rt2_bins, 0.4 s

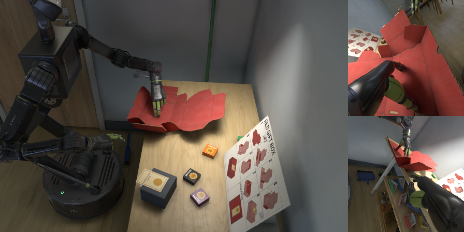R 307 -328 828, 15 15 -98, 70 69 21, 36, tips 26 84 88, 25 135 106, 1 134 118, -10 38 59, -22 37 55. L 497 23 795, 2 -2 -100, -23 97 -3, 96, tips 15 13 123, 23 -106 124, 6 -107 125, -10 -40 66, -22 -39 60. Base. Camera 640 -1244 1888, -2 74 -67, 100 5 2

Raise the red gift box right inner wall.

0 128 128 129 128 128 128 92 120 67 159 127 105 141 132 105 134 128 129 132 128 130 132 128 128 128 128 128 128 18 128 127 128 128 128 128 128 128 128 128 128 128 128 128 128 128 128 128
